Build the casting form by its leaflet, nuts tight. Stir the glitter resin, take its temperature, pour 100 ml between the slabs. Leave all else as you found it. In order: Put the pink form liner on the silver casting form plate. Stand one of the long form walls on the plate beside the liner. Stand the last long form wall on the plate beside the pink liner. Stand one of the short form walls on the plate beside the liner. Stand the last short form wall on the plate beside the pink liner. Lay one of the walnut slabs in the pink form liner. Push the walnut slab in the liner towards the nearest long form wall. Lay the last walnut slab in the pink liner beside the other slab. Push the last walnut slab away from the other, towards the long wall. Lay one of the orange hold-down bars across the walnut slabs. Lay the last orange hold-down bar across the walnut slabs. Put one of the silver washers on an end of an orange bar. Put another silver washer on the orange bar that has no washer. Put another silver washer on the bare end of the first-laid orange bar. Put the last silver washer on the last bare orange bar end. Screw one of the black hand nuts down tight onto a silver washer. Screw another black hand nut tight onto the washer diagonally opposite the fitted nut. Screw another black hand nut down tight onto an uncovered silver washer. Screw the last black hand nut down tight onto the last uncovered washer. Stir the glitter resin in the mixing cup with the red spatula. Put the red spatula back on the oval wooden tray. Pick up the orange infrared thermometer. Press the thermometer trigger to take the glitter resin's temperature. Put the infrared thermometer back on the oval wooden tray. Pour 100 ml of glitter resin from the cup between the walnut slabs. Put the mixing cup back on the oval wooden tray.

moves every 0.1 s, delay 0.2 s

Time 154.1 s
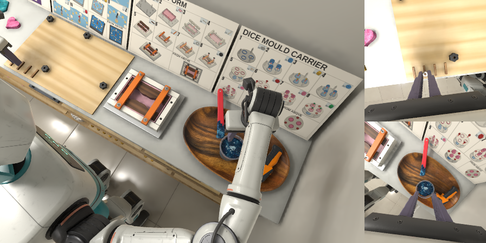C571 R541691301500600500600500499045e514627231 L322728395500600500587500451015e278670334

L549488494
L555496493
L557500493
L557500492
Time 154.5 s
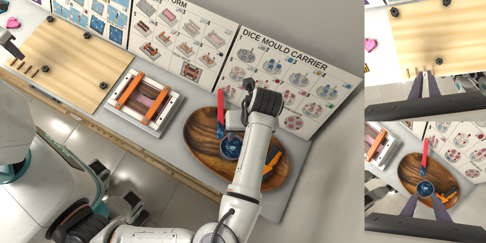C571 R541691301500600500600500499045e514627231 L336718393499600500587501451015e282666344

L557500492
L558500492
L557500493e538484535
L557500493e542482533
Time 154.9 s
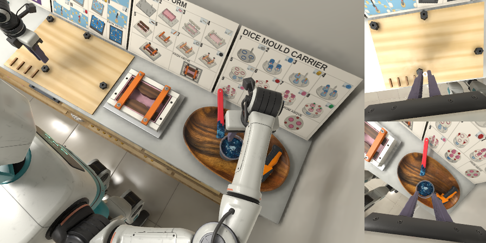C571 R541691301500600500600500499045e514627231 L360718390499600500587501451015e293659360

L557500493e546482530
L557500493e547484526
L557500493
L557500493
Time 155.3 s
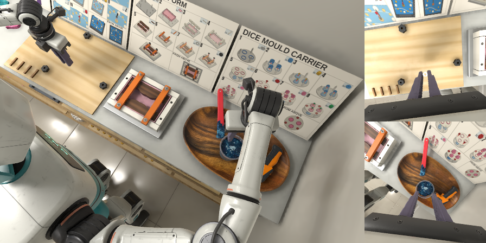C571 R541691301500600500600500499045e514627231 L385718386499600500587501451015e312652375

L558500493
L558500493
L557500493e555493505
L557500493e554493500
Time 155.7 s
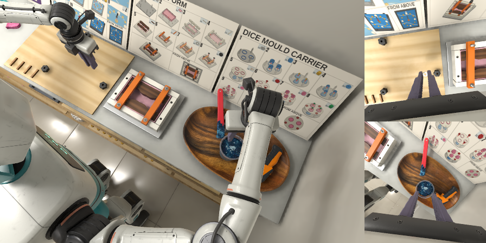C571 R541691301500600500600500499045e514627231 L410718383499600500587501451015e336647383

L557500494
L556500494
L553501494
L546503495
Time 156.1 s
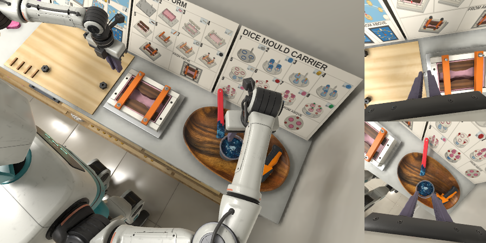C571 R541691301500600500600500499045e514627231 L435718379499600500587501451015e361645384

L527506498
L509508501
L500506502
hold
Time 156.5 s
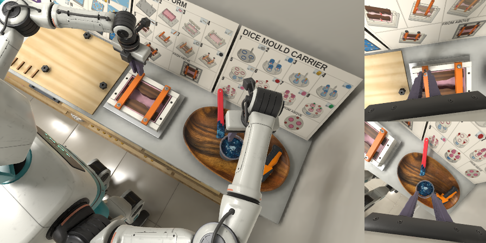C571 R541691301500600500600500499045e514627231 L454719376499600500587501451015e380647379

L500500501
hold
hold
L500501500
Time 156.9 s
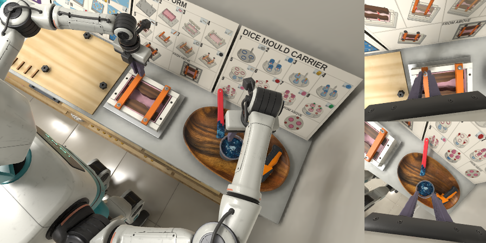C571 R541691301500600500600500499045e514627231 L454721377500600500587500451015e379648379

L500502500
L500504500
L500505500
L500504500
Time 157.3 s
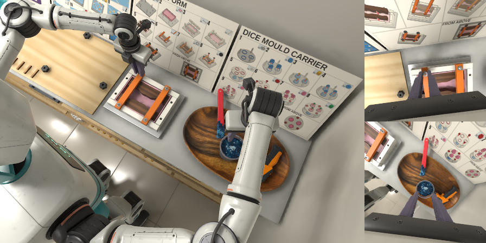C571 R541691301500600500600500499045e514627231 L454721377500600500587500451015e380648379

hold
hold
hold
L500502500
L500504500
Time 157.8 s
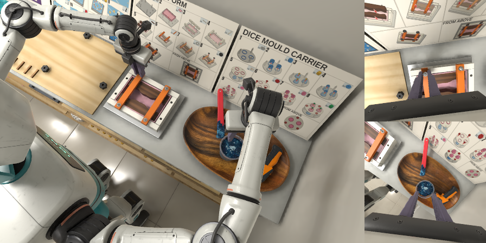C571 R541691301500600500600500499045e514627231 L454723377500600500587500451015e380649379

L500506500
L500505500
L500503500
hold
